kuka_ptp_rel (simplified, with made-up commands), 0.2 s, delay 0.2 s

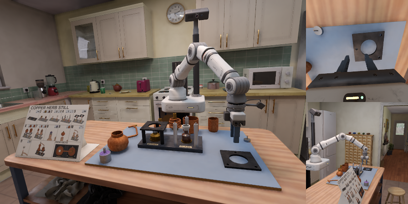R joints -29 57 67 0 56 117, 659 332 92, 0 -1 -100, 100 4 0, 47. Torso joints 583. Base. Camera 1360 196 402, -93 -30 -20, -29 95 -7

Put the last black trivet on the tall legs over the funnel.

PTP_REL {A1 -0.02, A2 0.96, A3 -0.29, A4 -0.01, A5 -0.65, A6 0.02}
